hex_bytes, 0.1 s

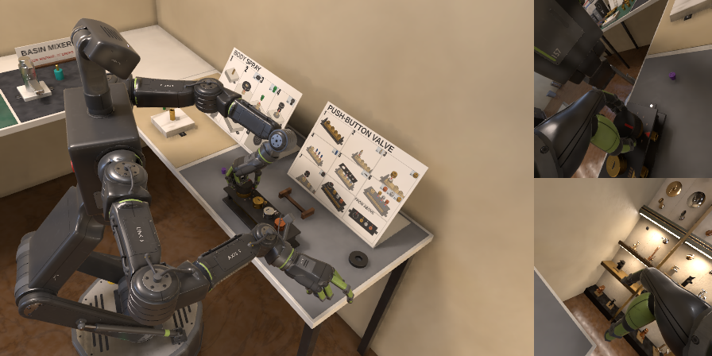R 223 910 607, 45 88 -14, 78 -47 -41, 95, tips 15 -9 124, 24 99 126, 6 103 126, -10 40 66, -21 40 59. L -2 938 1019, -1 100 -2, 100 1 -5, 50, tips 15 -13 125, 23 -79 126, 6 -78 126, -10 -43 56, -22 -42 51. Base. Camera 1037, 5 66 75, 100 -8 0

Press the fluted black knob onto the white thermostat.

8008008008008008000008008008008008008008008008008008008008008008008037FF7EF80080080042B80085080080179980180078C7FA808815816801813824800800800
